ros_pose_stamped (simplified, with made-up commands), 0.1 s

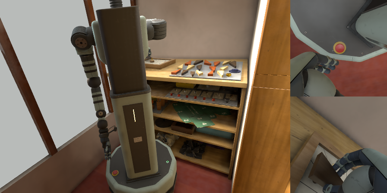R 675 -237 877, -1 -1 -100, 38 -93 0, 26, tips 13 20 105, 20 60 105, 5 58 105, -9 36 47. L -78 202 418, -92 0 -39, -39 -1 92, 81, tips 13 10 103, 18 -89 104, 3 -90 105, -11 -90 102. Base. Camera -884 19 1144, 91 -11 -40, -17 -98 -10
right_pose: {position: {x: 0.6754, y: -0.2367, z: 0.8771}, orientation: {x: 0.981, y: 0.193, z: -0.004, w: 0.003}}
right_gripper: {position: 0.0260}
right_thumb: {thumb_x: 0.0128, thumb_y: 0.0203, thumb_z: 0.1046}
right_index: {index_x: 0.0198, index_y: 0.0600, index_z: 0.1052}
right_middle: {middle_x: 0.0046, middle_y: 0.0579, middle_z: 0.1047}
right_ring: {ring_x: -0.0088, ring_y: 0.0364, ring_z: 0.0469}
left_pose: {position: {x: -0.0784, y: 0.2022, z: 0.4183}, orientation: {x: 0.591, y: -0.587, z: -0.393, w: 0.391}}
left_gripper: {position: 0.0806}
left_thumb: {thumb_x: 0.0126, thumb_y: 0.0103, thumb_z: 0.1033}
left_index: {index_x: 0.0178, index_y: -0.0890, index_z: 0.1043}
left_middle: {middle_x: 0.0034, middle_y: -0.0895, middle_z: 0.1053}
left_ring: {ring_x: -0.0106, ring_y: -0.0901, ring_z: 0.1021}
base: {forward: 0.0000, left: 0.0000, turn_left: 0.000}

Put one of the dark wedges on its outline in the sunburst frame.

right_pose: {position: {x: 0.6815, y: -0.2331, z: 0.8713}, orientation: {x: 0.983, y: 0.181, z: 0.015, w: 0.000}}
right_gripper: {position: 0.0113}
right_thumb: {thumb_x: 0.0133, thumb_y: 0.0324, thumb_z: 0.1015}
right_index: {index_x: 0.0190, index_y: 0.0539, index_z: 0.1039}
right_middle: {middle_x: 0.0053, middle_y: 0.0537, middle_z: 0.1038}
right_ring: {ring_x: -0.0088, ring_y: 0.0365, ring_z: 0.0469}
left_pose: {position: {x: -0.0783, y: 0.2020, z: 0.4184}, orientation: {x: 0.591, y: -0.587, z: -0.393, w: 0.390}}
base: {forward: 0.0002, left: 0.0000, turn_left: 0.000}
